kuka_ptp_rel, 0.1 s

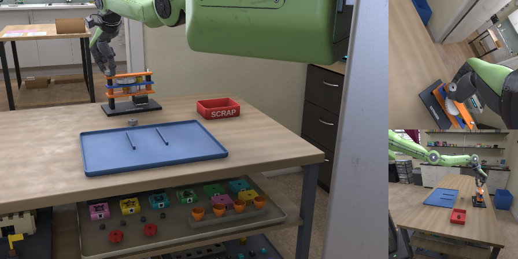R joints 61 18 32 -64 -6, 714 -398 987, -16 -17 -97, 97 -22 -12, 10, tips 15 29 124, 15 65 125, 6 44 67, -10 40 59. Torso joints 785. Base. Camera -135 445 1245, 51 -78 -36, -84 -54 -1

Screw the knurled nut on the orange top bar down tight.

PTP_REL {A1 -0.65, A2 0.34, A3 1.04, A4 -1.36, A5 10.98}
GRIP(0.0)
